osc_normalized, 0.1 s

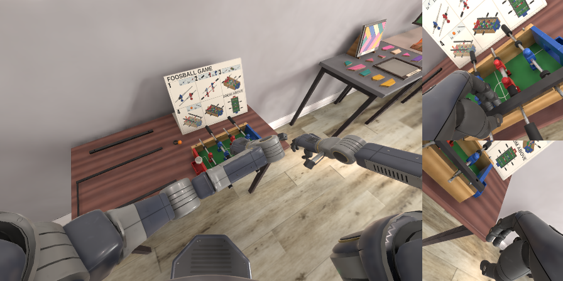R 486 -396 109, 11 -25 -96, 90 44 -1, 31, tips 15 24 124, 24 70 126, 7 70 125, -10 40 66, -22 39 59. L 480 -137 99, 0 -1 -100, -86 -52 0, 9, tips 15 -34 124, 23 -58 126, 6 -58 125, -10 -40 61, -21 -38 55. Base. Head 0 53. Camera 108 -3 700, 60 0 -80, 0 -100 0

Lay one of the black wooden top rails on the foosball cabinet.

[0.001, 0.009, 0.000, 0.000, 0.000, 0.000, 0.36, 0.000, 0.000, 0.000, 0.000, 0.000, 0.000, 0.000, 0.000, 0.000, 0.000, 0.000, 0.000, 0.000, 0.000, 0.000, 0.000, 0.005, 0.000, 0.000, 0.000, 0.000, 1.00, 0.000, 0.000, 0.000, 0.000, 0.000, 0.000, 0.000, 0.000, 0.000, 0.000, 0.000, 0.000, 0.000, 0.000, 0.000, 0.000, 0.000, 0.000, 0.000, 0.000]
